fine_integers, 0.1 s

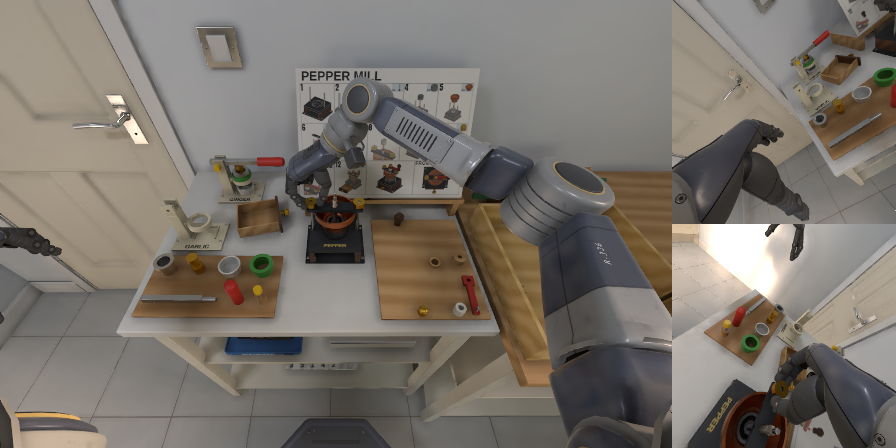R 548 58 155, 0 -2 -100, -2 100 -2, 18, tips 15 27 124, 24 60 125, 6 61 126, -10 40 66, -21 39 59. L 328 479 197, 0 0 -100, -100 0 0, 96, tips 15 12 123, 21 -106 124, 4 -106 125, -13 -107 122, -28 -104 102. Base. Head 0 49. Camera 111 2 579, 66 0 -75, 0 -100 0
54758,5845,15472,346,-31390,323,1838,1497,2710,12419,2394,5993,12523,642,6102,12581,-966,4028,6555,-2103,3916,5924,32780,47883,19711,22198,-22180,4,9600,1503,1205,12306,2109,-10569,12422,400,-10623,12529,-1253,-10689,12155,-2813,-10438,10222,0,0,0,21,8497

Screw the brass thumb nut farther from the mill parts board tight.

54858,5759,15498,-5775,-30809,190,228,1697,4910,11718,2194,4993,12123,542,4702,11981,-966,4028,6301,-2003,3916,5624,32787,47903,19687,22207,-22189,-1,9600,1503,1205,12306,2109,-10569,12422,400,-10623,12529,-1253,-10689,12155,-2813,-10438,10222,4,-8,-2,47,8494
